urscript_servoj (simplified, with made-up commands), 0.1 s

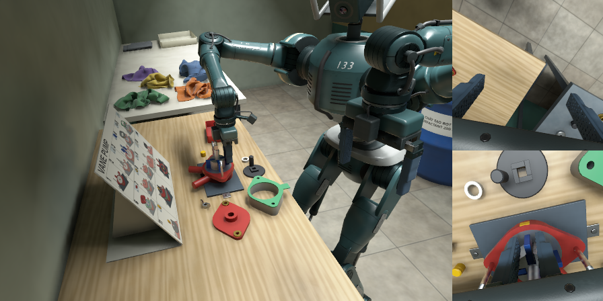R joints 106 35 -114 111 -83 73 -91, 413 -129 73, 0 -1 -100, 29 96 -1, 22. L joints -16 125 26 97 124 -92 21, 406 389 289, 0 0 -100, 0 100 0, 110. Torso joints 352. Base. Camera 850 689 624, -41 -77 -49, -86 50 -8
right: servoj([1.8498, 0.6134, -1.9895, 1.9398, -1.4468, 1.2657, -1.5902])
right: rq_move(204)
left: servoj([-0.2879, 2.1766, 0.4608, 1.6934, 2.1579, -1.5996, 0.3597])
left: rq_move(0)
set_torso([0.352])
set_base([0.000, 0.000, 0.0000])

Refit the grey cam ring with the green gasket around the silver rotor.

right: servoj([1.8666, 0.6130, -1.9759, 1.9393, -1.4258, 1.2836, -1.5848])
left: servoj([-0.2869, 2.1757, 0.4603, 1.6942, 2.1574, -1.5997, 0.3598])
